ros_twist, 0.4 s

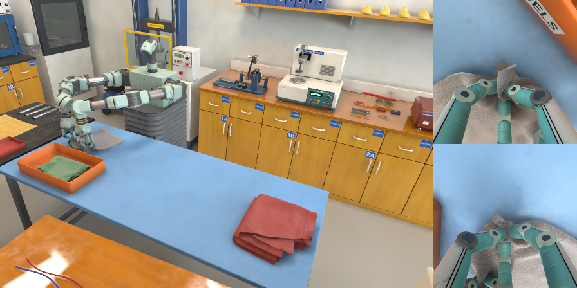R 588 -187 41, 0 1 -100, -98 19 0, 6, tips 0 -5 145, 11 9 146, -13 7 145. L 595 -65 37, 0 -1 -100, 95 -30 0, 8, tips 0 5 146, 11 -9 147, -14 -9 142. Base. Camera 1615 1233 940, -79 -36 -50, -45 89 5

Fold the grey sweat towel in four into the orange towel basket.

right_twist: {linear: {x: -0.007, y: 0.012, z: 0.110}, angular: {x: 0.04, y: -0.09, z: 0.14}}
right_gripper: {position: 0.036}
right_thumb: {thumb_x: 0.000, thumb_y: 0.000, thumb_z: 0.000}
right_index: {index_x: 0.000, index_y: 0.000, index_z: 0.000}
right_middle: {middle_x: 0.000, middle_y: 0.000, middle_z: 0.000}
left_twist: {linear: {x: -0.011, y: 0.014, z: 0.110}, angular: {x: -0.05, y: -0.08, z: 0.02}}
left_gripper: {position: 0.034}
left_thumb: {thumb_x: 0.000, thumb_y: 0.000, thumb_z: 0.000}
left_index: {index_x: 0.000, index_y: 0.000, index_z: 0.000}
left_middle: {middle_x: 0.000, middle_y: 0.000, middle_z: 0.000}
cmd_vel: {linear: {x: 0.000, y: 0.000}, angular: {z: 0.000}}
